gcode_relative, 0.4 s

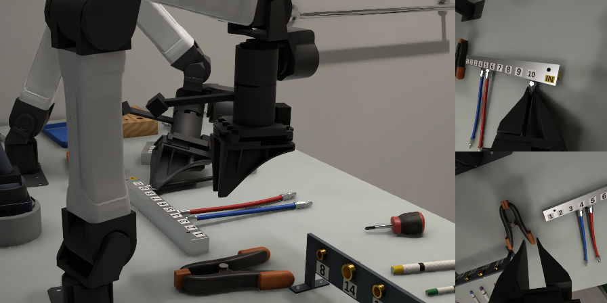R 266 -210 920, -2 0 -100, 8 100 0, 21. L 263 97 820, -33 -56 -76, -10 82 -57, 10. Camera -97 -1124 1278, 36 88 -30, 93 -37 2

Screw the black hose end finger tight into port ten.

T1 G91 G1 X0.0 Y0.2 Z0.0 A0.0 B0.0 C0.0 S21.0
T2 G91 G1 X-2.0 Y-0.2 Z2.5 A6.7 B0.1 C-0.5 S25.1
